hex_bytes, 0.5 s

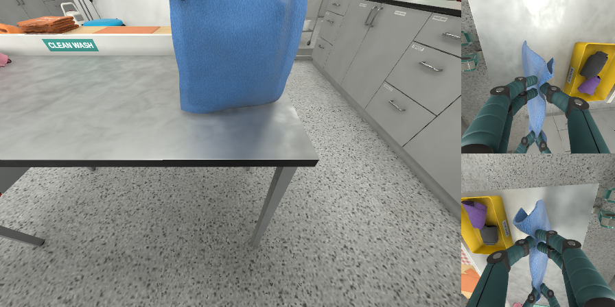R 87 5 372, -10 98 16, 0 16 -99, 0, tips 0 -12 147, 12 3 147, -12 5 147. L -68 7 375, 11 98 15, 0 -15 99, 2, tips 0 11 147, 12 -9 148, -12 -7 147. Base. Head 0 48. Camera 1036, 0 74 67, 100 0 0

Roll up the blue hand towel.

7F15E473688C7FD7F0FFF8008008008008008008008008007F0A1C72D76280180EFFF800800800800800800800800800800800800800800
